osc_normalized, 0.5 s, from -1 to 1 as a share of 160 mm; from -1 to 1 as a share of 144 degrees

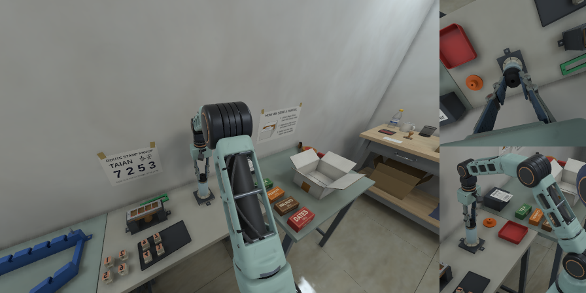R 598 -16 1017, 0 1 -100, -4 100 1, 32. Base. Camera 5 104 1541, 81 -30 -50, -34 -94 0

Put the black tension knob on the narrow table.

[0.001, 0.000, 0.028, 0.000, 0.000, 0.003, 1.00, 0.000, 0.000, 0.000]
